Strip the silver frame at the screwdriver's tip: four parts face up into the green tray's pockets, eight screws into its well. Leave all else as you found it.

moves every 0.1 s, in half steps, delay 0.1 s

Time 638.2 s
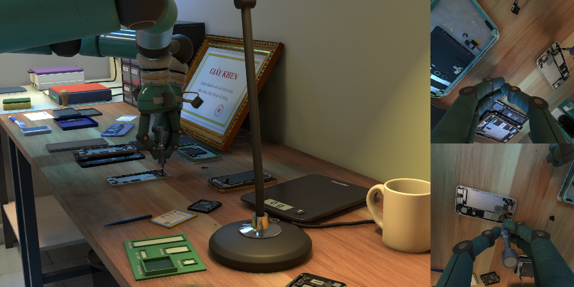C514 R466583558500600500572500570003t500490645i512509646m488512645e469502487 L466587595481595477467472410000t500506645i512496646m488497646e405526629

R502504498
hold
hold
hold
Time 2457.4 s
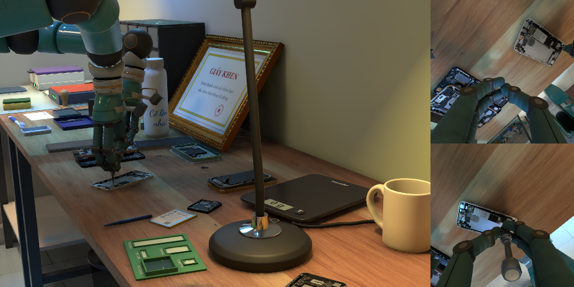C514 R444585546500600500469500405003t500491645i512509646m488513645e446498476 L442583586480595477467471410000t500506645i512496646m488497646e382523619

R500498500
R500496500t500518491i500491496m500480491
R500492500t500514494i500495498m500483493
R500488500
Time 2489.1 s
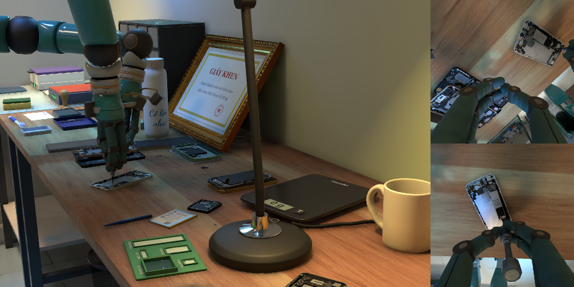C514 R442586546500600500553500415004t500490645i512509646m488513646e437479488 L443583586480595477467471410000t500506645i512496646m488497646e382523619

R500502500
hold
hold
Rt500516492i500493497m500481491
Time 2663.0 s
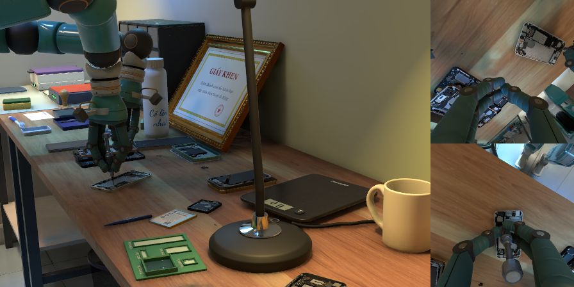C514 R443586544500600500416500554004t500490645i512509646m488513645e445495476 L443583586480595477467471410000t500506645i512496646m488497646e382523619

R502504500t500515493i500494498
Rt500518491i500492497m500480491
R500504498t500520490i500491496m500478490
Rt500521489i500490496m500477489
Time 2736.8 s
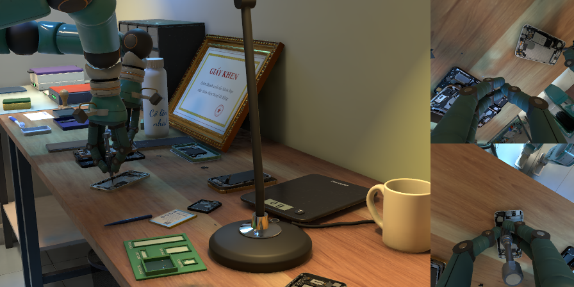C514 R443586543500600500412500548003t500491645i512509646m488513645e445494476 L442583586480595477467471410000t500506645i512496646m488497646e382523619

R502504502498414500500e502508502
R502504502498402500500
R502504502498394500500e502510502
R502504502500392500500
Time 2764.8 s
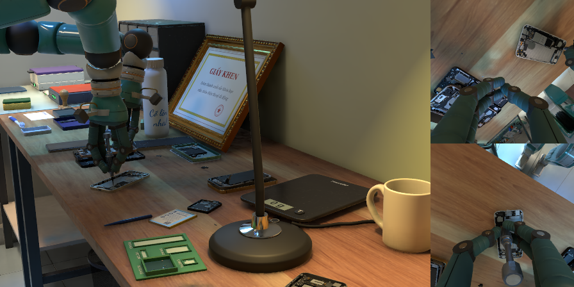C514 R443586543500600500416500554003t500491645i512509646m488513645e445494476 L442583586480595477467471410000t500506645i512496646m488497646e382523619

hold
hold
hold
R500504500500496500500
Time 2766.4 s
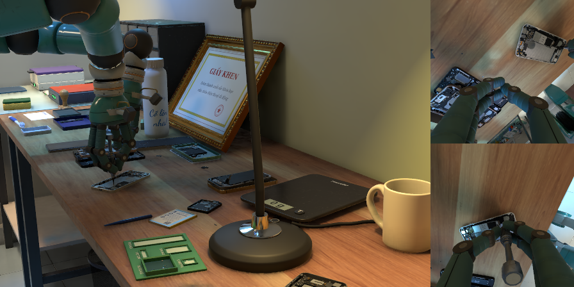C514 R444586544499600500440500420003t500491645i512509646m488513645e446498475 L443583586480595477467471410000t500506645i512496646m488497646e382523619

R500500502500450498500
R500502500500480500500t500518491i500492497m500479491
Rt500514493i500495498m500482492
hold
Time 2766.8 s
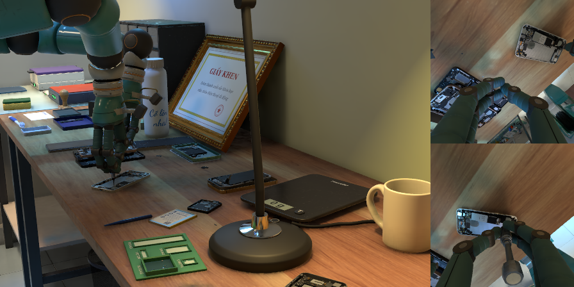C514 R444586544500600500468500405003t500491645i512509646m488513646e446499475 L443583586480595477467471410000t500506645i512496646m488497646e382523619

Rt500516492i500493497m500481491
Rt500514493i500495498m500482492
Rt500516492i500493497m500481491
Rt500519490i500491496m500479490
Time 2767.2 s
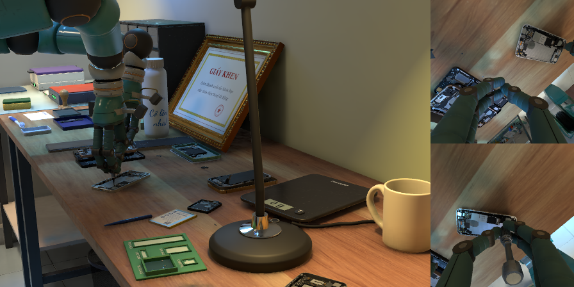C514 R444586544500600500468500405004t500490645i512509646m488513645e446499475 L442583586480595477467471410000t500506645i512496646m488497646e382523619

Rt500521489i500490496m500478489
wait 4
R500496500
R500492500
R500492502t500518491i500492497m500479491
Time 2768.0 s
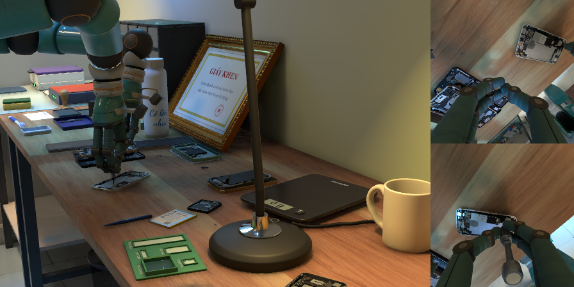C514 R444585544500600500467500405003t500491645i512509646m488513645e446499475 L443583586480595477467471410000t500506645i512496646m488497646e382523619

Rt500514493i500495498m500482492
R502500502
R504500499
R502502500
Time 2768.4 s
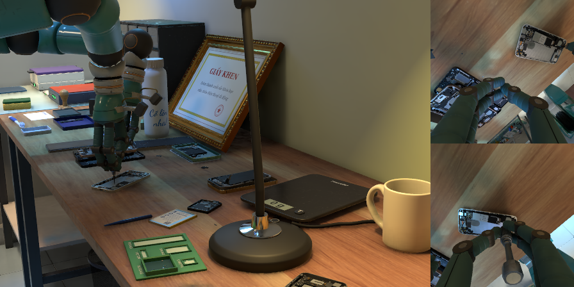C514 R444585545500600500467500405004t500490645i512509646m488513646e446499475 L443583586480595477467471410000t500506645i512496646m488497646e382523619

hold
R500504500
R500504500
R500504500
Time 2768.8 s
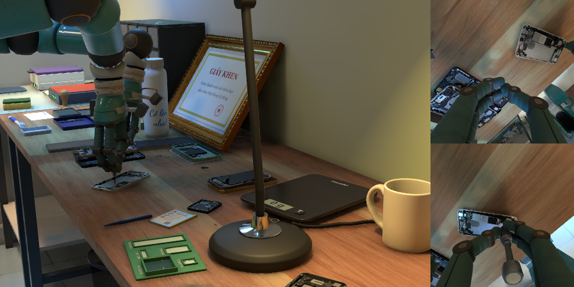C514 R445586544500600500467500405004t500490645i512509646m488513646e446499475 L443583586480595477467471410000t500506645i512496646m488497646e382523619

R500504500
hold
Rt500516492i500493497m500481491
Rt500519490i500491496m500479490
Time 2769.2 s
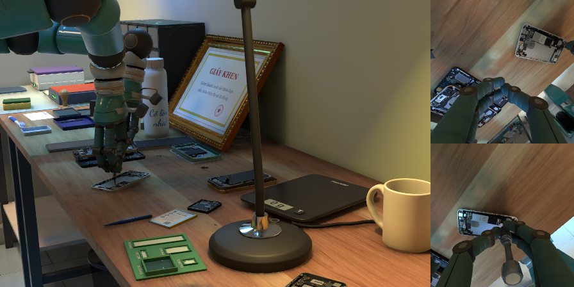C514 R445586545500600500467500405003t500491645i512509646m488513645e446499475 L442583586480595477467471410000t500506645i512496646m488497646e382523619

Rt500521489i500490496m500478489
hold
hold
hold
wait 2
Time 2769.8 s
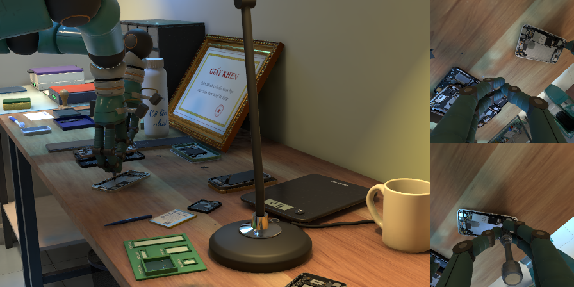C514 R445586545500600500467500405003t500491645i512509646m488513645e446499475 L442583586480595477467471410000t500506645i512496646m488497646e382523619

hold
hold
hold
hold
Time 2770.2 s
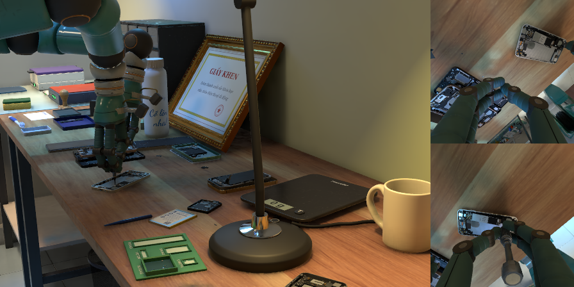C514 R445586545500600500467500405003t500491645i512509646m488513645e446499475 L442583586480595477467471410000t500506645i512496646m488497646e382523619

hold
R500500500
R500496500
R500494500
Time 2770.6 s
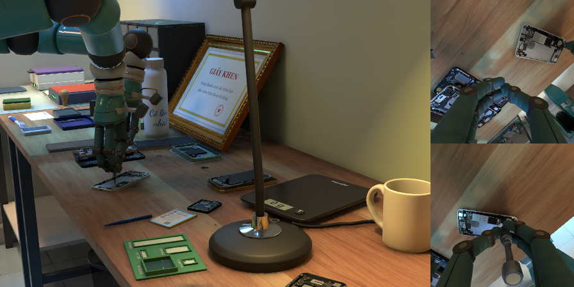C514 R445586545500600500467500405003t500491645i512509646m488513645e446499475 L443583586480595477467471410000t500506645i512496646m488497646e382523619

R500496500t500515493i500494498m500482492
R500500500t500514493i500495498
R500504500
R500504500
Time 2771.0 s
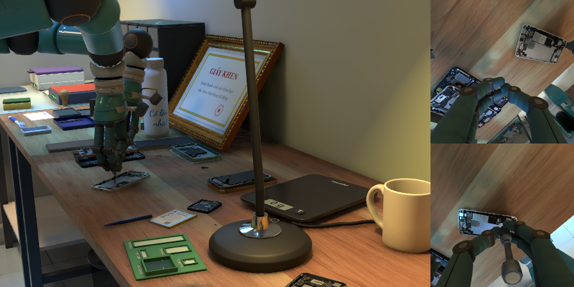C514 R445585545500600500467500405004t500490645i512509646m488513645e446499475 L443583586480595477467471410000t500506645i512496646m488497646e382523619

R500504500
R500504500
hold
Rt500517492i500493498m500481492
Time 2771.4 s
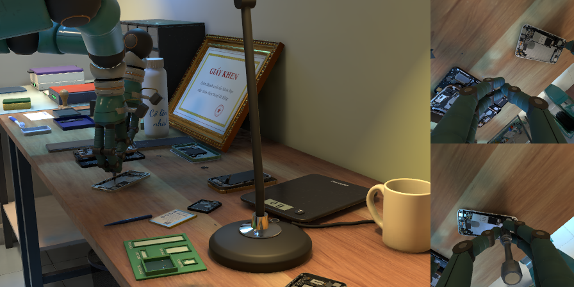C514 R445586545500600500467500405004t500490645i512509646m488513645e446500475 L442583586480595477467471410000t500506645i512496646m488497646e382523619

Rt500519490i500492496m500479490
Rt500521489i500490496m500478490
hold
Rm500478489
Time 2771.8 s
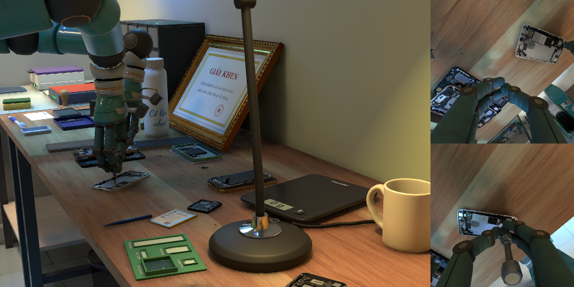C514 R445586545500600500467500405003t500491645i512509646m488513645e446500475 L442583586480595477467471410000t500506645i512496646m488497646e382523619

hold
R500504498
hold
hold
R500504500
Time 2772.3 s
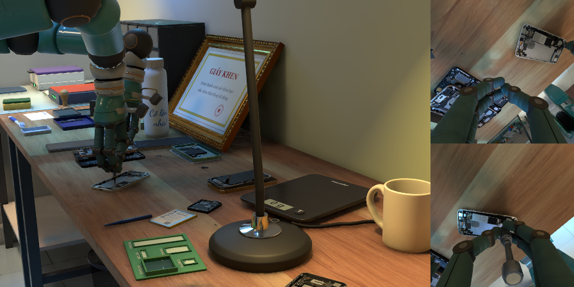C514 R445586545500600500467500405003t500491645i512509646m488513645e446500475 L442583586480595477467471410000t500506645i512496646m488497646e382523619

hold
hold
hold
hold
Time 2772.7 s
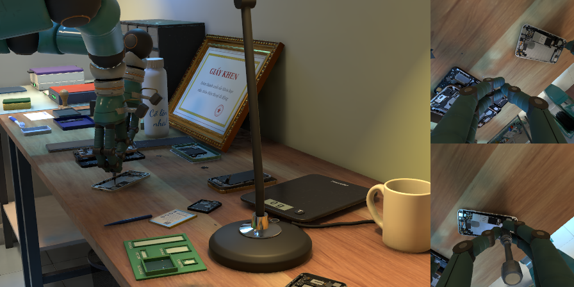C514 R445586545500600500467500405003t500491645i512509646m488513645e446500475 L442583586480595477467471410000t500506645i512496646m488497646e382523619

R500500498
R500496498
R500496500
Rt500515493i500494498m500482492
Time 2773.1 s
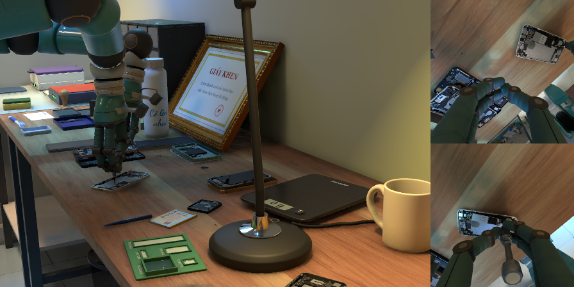C514 R445585544500600500467500405003t500491645i512509646m488513645e446499475 L443583586480595477467471410000t500506645i512496646m488497646e382523619

Rt500514493i500495498
R500502500
R500504500m500483493
R500504500
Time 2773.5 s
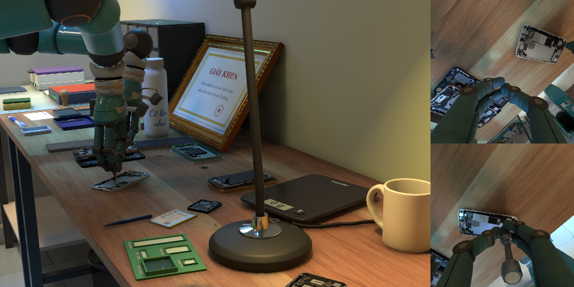C514 R445585545500600500467500405004t500490645i512509646m488513645e446499475 L443583586480595477467471410000t500506645i512496646m488497646e382523619

R500504500
hold
R500504500t500516493i500494498m500482492
Rt500518491i500492497m500480491
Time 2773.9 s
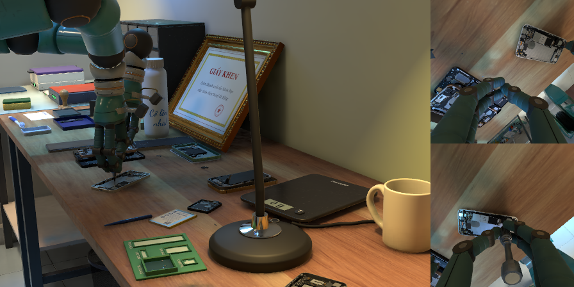C514 R445586545500600500467500405004t500490645i512509646m488513645e446500475 L442583586480595477467471410000t500506645i512496646m488497646e382523619

Rt500520490i500490496m500479490
Rt500521488m500478489
Rt500521489
hold
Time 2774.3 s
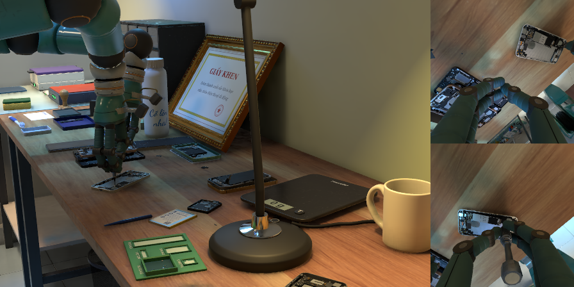C514 R445586545500600500467500405003t500491645i512509646m488513645e446500475 L442583586480595477467471410000t500506645i512496646m488497646e382523619

hold
hold
hold
hold
hold
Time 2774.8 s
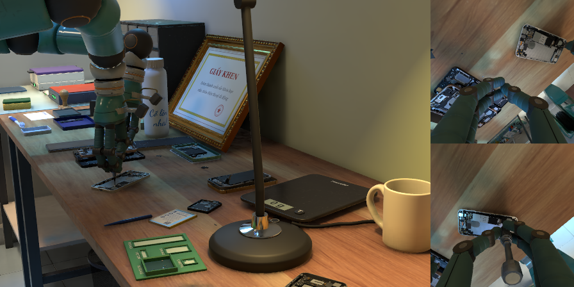C514 R445586545500600500467500405003t500491645i512509646m488513645e446500475 L442583586480595477467471410000t500506645i512496646m488497646e382523619

hold
hold
hold
R500502498
R500500498e498492502
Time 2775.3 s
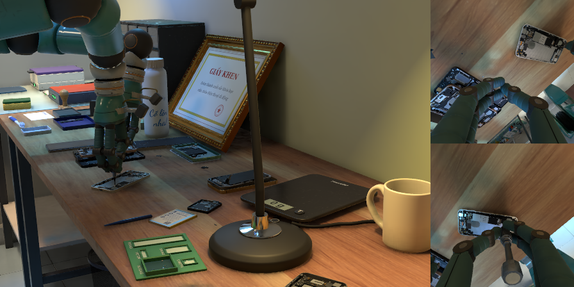C514 R445586545500600500467500405003t500491645i512509646m488513645e446500475 L442583586480595477467471410000t500506645i512496646m488497646e382523619

R500498500
R500496500t500518491i500492497m500480491
R500492500t500514493i500495498m500483492
R500490500
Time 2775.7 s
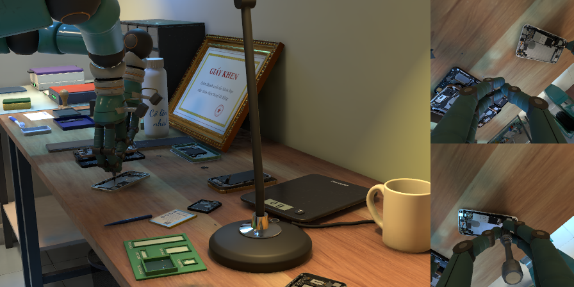C514 R445585544500600500467500405003t500491645i512509646m488513645e446498475 L443583586480595477467471410000t500506645i512496646m488497646e382523619

R500490500500506500500
R500492498500542500500m500483493
R502496498500580500500e498490500
R502500498500598500500
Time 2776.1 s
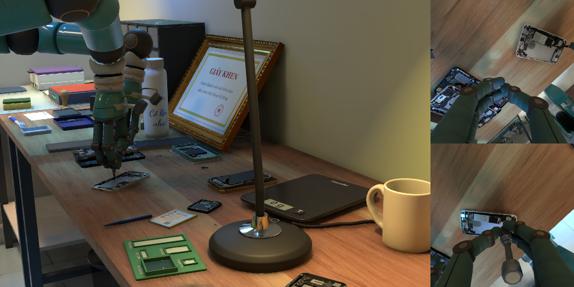C514 R444583544500600500449500414004t500490645i512509646m488513646e446497475 L443583586480595477467471410000t500506645i512496646m488497646e382523619

R500500498500602500500t500517492i500493497m500481492
R497500496500604500500t500519490i500491496m500479490e500490502
R499500496500604500500t500521489i500489495m500478489
R500500498502602500500e496488503
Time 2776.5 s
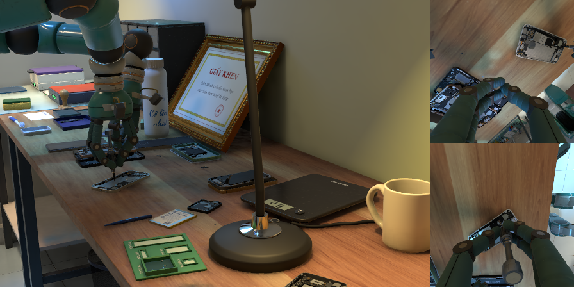C514 R445583544500600499404500473003t500491645i512509646m488513646e445495475 L443583586480595477467471410000t500506645i512496646m488497646e382523619

R498500498502602500500
R498498498500602500500e495486505
R496502499500604502500
R496498501502602500500e495484505
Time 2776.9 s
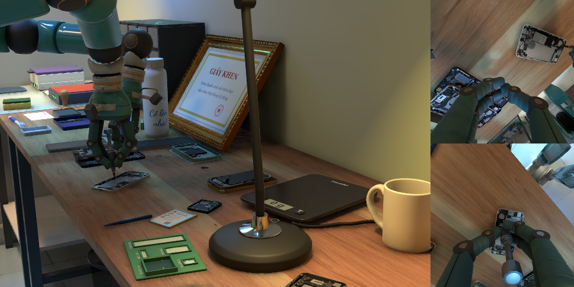C514 R444584543500600499411500546003t500491645i512509646m488513645e445493476 L442583586480595477467471410000t500506645i512496646m488497646e382523619

R498498500502602500500
R496500501500602500500
R498498502500604500500e495486509
R498500502500604502500
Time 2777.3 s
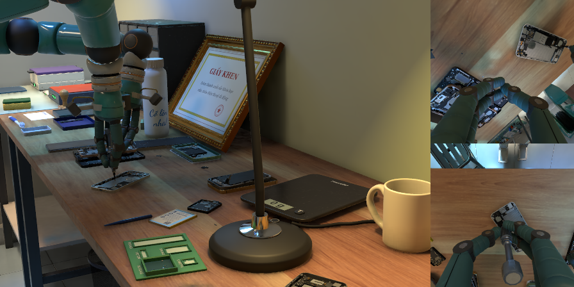C514 R443583543500600500467500594003t500491645i512509646m488513645e444490477 L443583586480595477467471410000t500506645i512496646m488497646e382523619

R498500502502596500500e494484511
R498502500500560500500
R500498500500522500500
Rt500518490i500491496m500479490
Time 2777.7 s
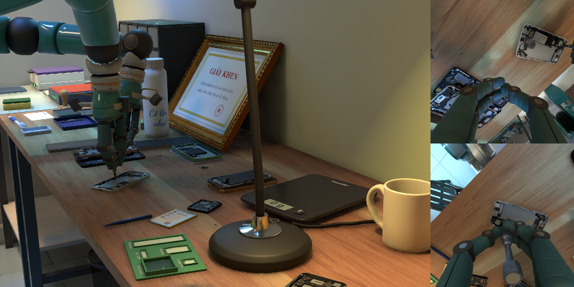C514 R443583544500600499522501598003t500491645i512509646m488513645e443488479 L442583586480595477467471410000t500506645i512496646m488497646e382523619

Rt500514493i500495498m500483492
hold
R498500500500500500500
hold
R500500500
hold
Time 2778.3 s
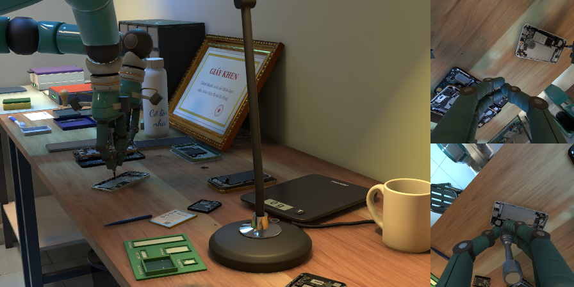C514 R443583543500600500522500598004t500490645i512509646m488513645e443488478 L443583586480595477467471410000t500506645i512496646m488497646e382523619

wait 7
R500474500 L496494501503486504500t500500499i500500499m500500499
R500452500500504500500 L494488501505472507500t500508500i500492500m500492500
R498458500500516500500 L492486499506464509500t500516501i500483501m500487500
R498482500500534500500 L490486500506464509500t500520501i500477501m500481501
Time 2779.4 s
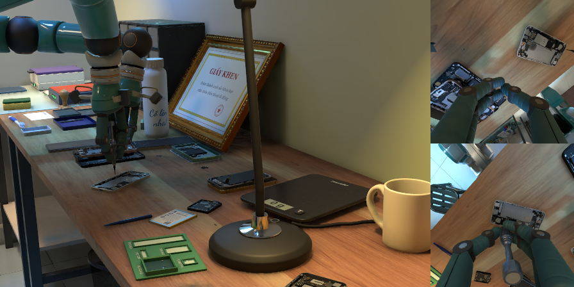C514 R443577544500600500524500597004t500490645i512509646m488513645e442485477 L442581586480595477480473406000t500509645i512493646m488494646e381522620

R500494500500562500500e493484507 L492486501504464510500t500517500m500481500
R502498500500584500500 L492486501504464510500
R500498502502594500500t500515492i500493497m500482492 L490486502504464512500m500492500
R500500500502596500500t500518491i500492496m500480491e491482508 L492486499504466512500
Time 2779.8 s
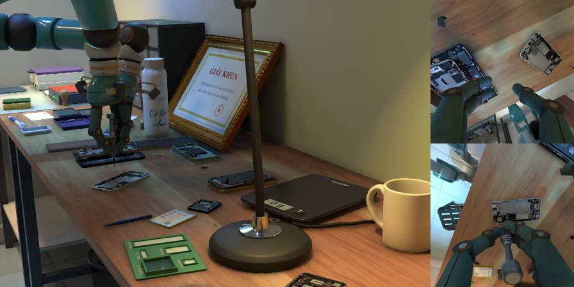C514 R443576543500600499567501574004t500490645i512509646m488513645e441482478 L440578586480594474508475403038t500528645i512473647m488474646e380521623

R500500500502596500500t500520490i500490496m500479490 L492486501502464512500
R500500502500596500500t500521489i500489496m500478490 L490486502502464512500
R500500502500594502500e490482512 L490486502500464510500
R500494500502588502500m500478489 L492486499500466510500
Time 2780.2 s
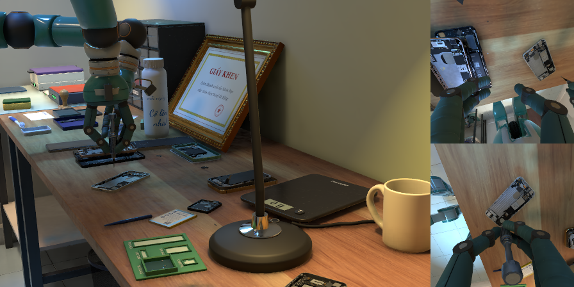C514 R443576544500600499599500512003t500491645i512509646m488513645e439478480 L438575586479593470535479409040t500529645i512472647m488472646e378520625

R496472501502560502500 L492488501500466512500
R490452504501530506500 L492486499498464511500
R487460506504518513500t500515493i500494497m500482492 L490486502498464511500
R485482507507520519500t500514493i500495497 L490488504498464511500
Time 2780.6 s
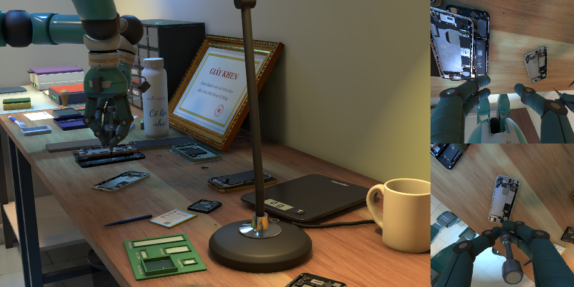C514 R442571544498600501597502476003t500491645i512509646m488513645e437475479 L436573586480591465557481420040t500529645i512472647m488472646e376519628

R485496507508524523500 L490488502496464511500
R483498509510526523500 L490486502496464511500
R481500509510526523500e507510481 L490486502496466511500
R479500508511526520500 L490488502493466509500
